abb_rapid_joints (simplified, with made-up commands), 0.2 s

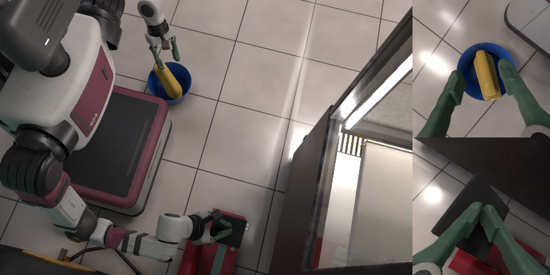R joints 4 13 95 -150 53 -22, 495 -166 235, 70 26 -67, 34 -94 0, 0. L joints -54 69 118 -105 33 -40, 160 327 244, 29 -28 -92, -63 -78 5, 48. Torso joints 189. Camera 451 -321 1379, -7 34 -94, 96 27 2
T_ROB_R: MoveAbsJ [3.6,13.2,95.5,-150.1,53.2,-22.0], v10, fine, tool0;
T_ROB_R: g_MoveTo 0.0;
T_ROB_L: MoveAbsJ [-53.7,68.7,118.4,-105.1,32.8,-40.2], v10, fine, tool0;
T_ROB_L: g_MoveTo 47.6;
Set_torso [189.3];

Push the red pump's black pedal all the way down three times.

T_ROB_R: MoveAbsJ [2.5,18.9,102.6,-147.9,53.6,-16.7], v300, fine, tool0;
T_ROB_R: g_MoveTo 40.0;
T_ROB_L: MoveAbsJ [-53.7,68.7,118.3,-105.1,32.9,-40.2], v10, fine, tool0;
